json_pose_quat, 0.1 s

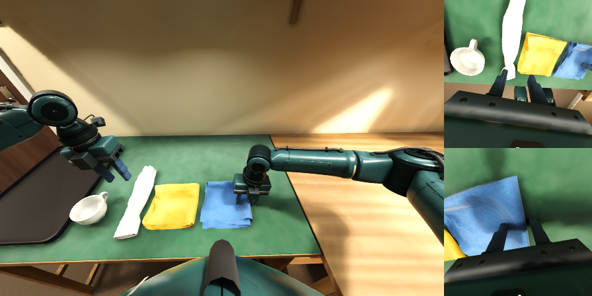R 411 -85 815, 0 8 -100, 0 -100 -8, 48. L 391 293 973, 0 -16 -99, -1 -99 16, 43. Base. Head 0 40. Camera 114 0 1310, 77 0 -64, 0 -100 0
{"right": {"position": [0.411, -0.085, 0.815], "rotation": [0.040, -0.999, 0.000, 0.002], "gripper": 0.048}, "left": {"position": [0.391, 0.293, 0.973], "rotation": [0.082, 0.997, -0.003, -0.002], "gripper": 0.043}, "base": [0.000, 0.000, 0.000], "head": [0.000, 0.697]}

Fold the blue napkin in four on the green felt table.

{"right": {"position": [0.411, -0.082, 0.813], "rotation": [0.049, -0.999, 0.000, 0.005], "gripper": 0.039}, "left": {"position": [0.392, 0.293, 0.973]}}
